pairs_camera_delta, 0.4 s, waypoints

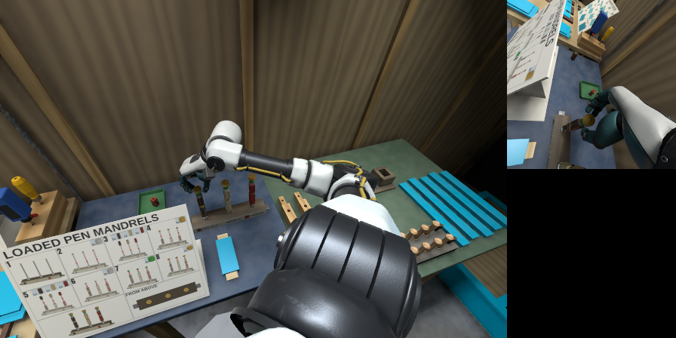R -175 61 713, 0 71 71, -99 -10 10, 29, tips 15 25 124, 24 69 126, 6 68 125, -10 40 64, -21 39 56. Base. Head -58 45. Camera 1552, 0 -71 -71

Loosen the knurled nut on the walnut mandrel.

position x=-1 y=+0 z=+0 rotation rx=+0.3 ry=+30.6 rz=+31.3 grip=-1 thumb thumb_x=+0 thumb_y=+0 thumb_z=+0 index index_x=+0 index_y=+1 index_z=+0 middle middle_x=+0 middle_y=+0 middle_z=+0 ring ring_x=+0 ring_y=+0 ring_z=+3 little little_x=+0 little_y=+0 little_z=+2 | head pan=+0.5 tilt=-0.1
